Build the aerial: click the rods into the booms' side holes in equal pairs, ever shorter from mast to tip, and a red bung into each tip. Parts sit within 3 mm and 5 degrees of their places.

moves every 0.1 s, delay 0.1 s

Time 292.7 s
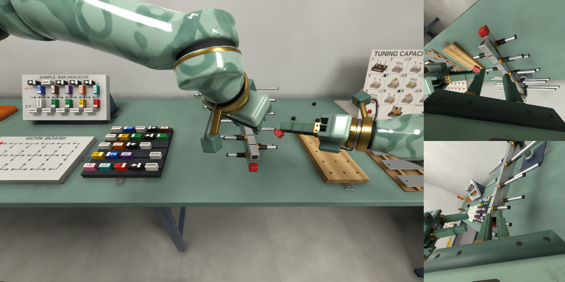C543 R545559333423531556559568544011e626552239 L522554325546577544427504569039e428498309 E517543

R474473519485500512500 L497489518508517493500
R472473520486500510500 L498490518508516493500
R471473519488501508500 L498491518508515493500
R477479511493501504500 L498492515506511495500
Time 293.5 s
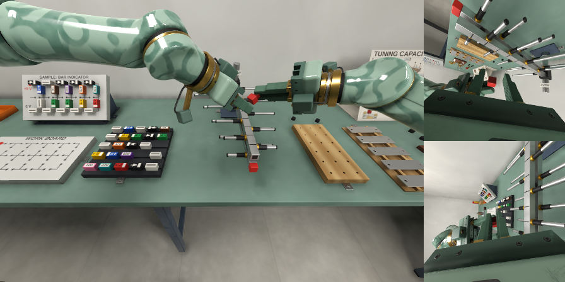C543 R528543343417529549544587524011e614544259 L520548337568564536454499589039e411509310 E517543

hold
L505496501500500499500
L511494504
L512494505
L509495504
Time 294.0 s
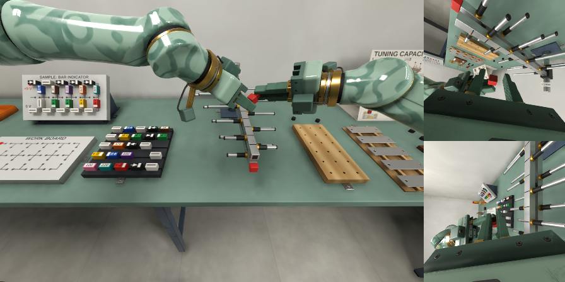C543 R528543343417529549544587524011e615544259 L523547338569563536454500589039e413508311 E517543

L504496502
hold
hold
L500499499499500500460
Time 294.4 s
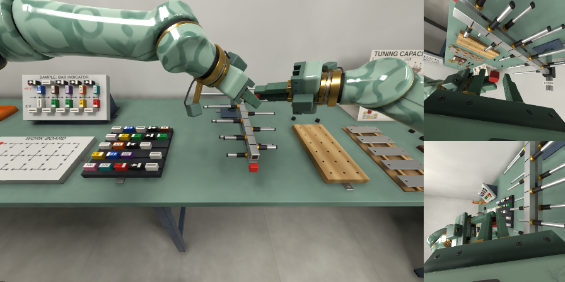C543 R528543343417529549544587524011e614544259 L525545339568563536454500589039e416508311 E517543

hold
L500500500500500500500
L500500499
hold
hold
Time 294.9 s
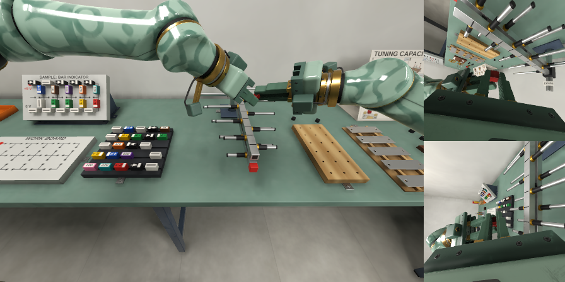C543 R528543343417529549544587524011e614544259 L525545339569564536454500589018e416508311 E517543

R500499499499500500521
hold
hold
hold
R504497499
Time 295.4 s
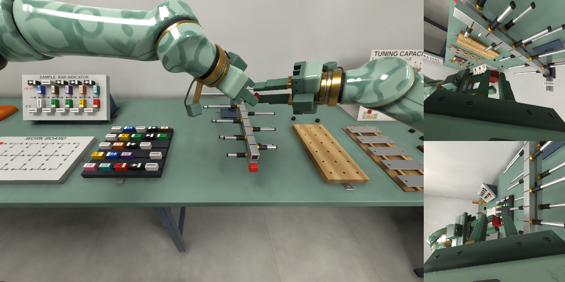C543 R528543343417529548544587523032e615544259 L525545339568564536454500589018e416508312 E517543

R513492499500501499500
R519488497 L501499499
R518486494500500500500 L503498497
R511489494501499501500 L508499492498496501500
